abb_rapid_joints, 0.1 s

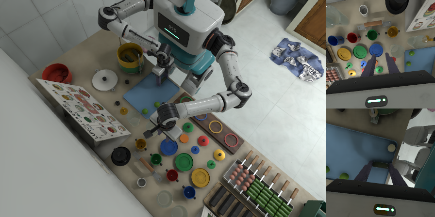R joints 102 1 -102 116 96 -74 19, 256 48 22, 0 0 -100, -100 -7 0, 62. L joints 109 45 -97 73 -79 100 29, 540 320 178, 0 0 -100, 0 -100 0, 36. Torso joints 277. Base. Camera 750 466 1045, -32 -26 -91, -69 73 4
T_ROB_R: MoveAbsJ [102.0,0.6,-102.4,116.2,95.9,-73.7,19.4], vmax, fine, tool0;
T_ROB_R: g_MoveTo 61.9;
T_ROB_L: MoveAbsJ [109.3,44.6,-96.6,73.1,-78.7,100.4,28.7], vmax, fine, tool0;
T_ROB_L: g_MoveTo 36.5;
Set_torso [277.3];
Set_base [0.0,0.0,0.0];

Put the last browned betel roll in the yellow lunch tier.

T_ROB_R: MoveAbsJ [102.6,0.7,-101.8,116.4,96.3,-74.1,20.2], vmax, fine, tool0;
T_ROB_R: g_MoveTo 59.7;
